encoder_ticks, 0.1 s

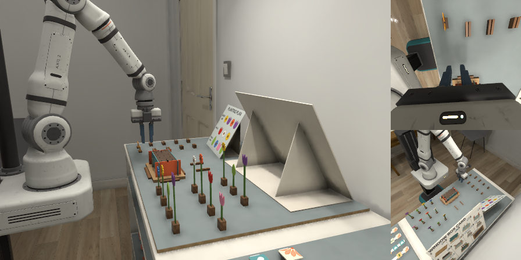R joints -23 8 132 -1 40 -61, 392 137 87, 0 -2 -100, 100 -8 0, 20. Torso joints 451. Camera 161 -956 359, 36 91 -21, 93 -37 -1
1786,2142,3549,2032,2505,1348,20,451

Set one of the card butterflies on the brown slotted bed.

1690,2182,3514,2043,2499,1436,16,451
